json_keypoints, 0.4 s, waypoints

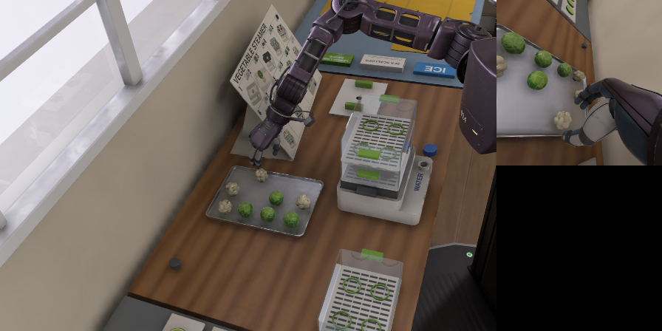R 602 -129 90, 6 -16 -99, 86 50 -3, 45, tips 12 10 105, 20 68 105, 5 68 105, -9 34 55, -18 33 50. Base. Camera 672 945 1057, -1 -74 -67, -98 13 -13
{"arm": {"points": [595.2, -109.8, 208.0, 573.9, -145.3, 90.7, 630.1, -112.4, 88.6], "thumb": [12.4, 10.1, 104.5], "index": [19.7, 67.9, 105.3], "middle": [5.1, 67.9, 105.3], "ring": [-8.7, 34.2, 55.3], "little": [-18.2, 32.9, 50.3]}, "base": [0.0, 0.0, 0.000]}

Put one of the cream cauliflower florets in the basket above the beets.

{"arm": {"points": [610.4, -118.4, 185.3, 597.2, -155.1, 67.1, 649.9, -115.4, 67.3], "thumb": [12.4, 9.8, 104.5], "index": [19.5, 68.1, 105.2], "ring": [-8.8, 34.2, 54.5], "little": [-17.8, 32.5, 49.9]}, "base": [-0.4, -0.8, -0.001]}
